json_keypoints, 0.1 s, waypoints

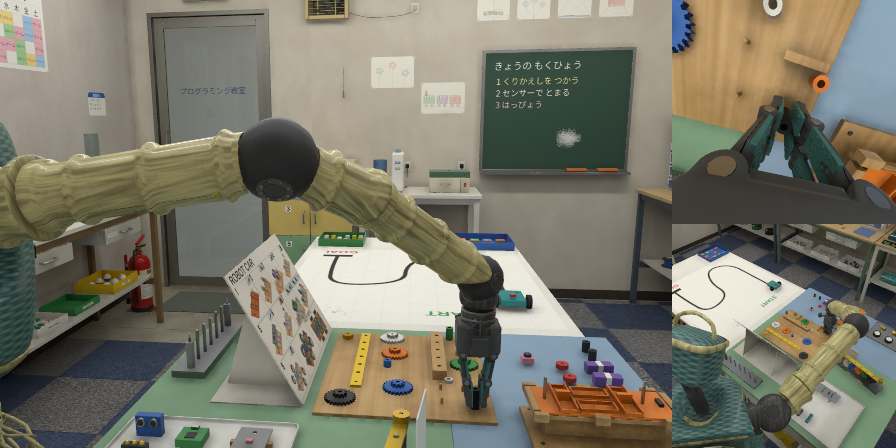R 808 -665 779, 0 0 -100, 68 -73 0, 13. Base. Camera -64 -1298 1309, 63 76 -18, 77 -64 -1
{"arm": {"points": [807.7, -664.7, 899.3, 796.4, -652.7, 779.3, 818.7, -676.6, 779.2]}, "base": [0.0, 0.0, 0.000]}

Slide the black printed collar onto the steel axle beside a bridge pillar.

{"arm": {"points": [804.1, -658.1, 927.9, 797.1, -650.9, 807.9, 810.6, -665.5, 807.9]}, "base": [0.1, 0.1, 0.000]}
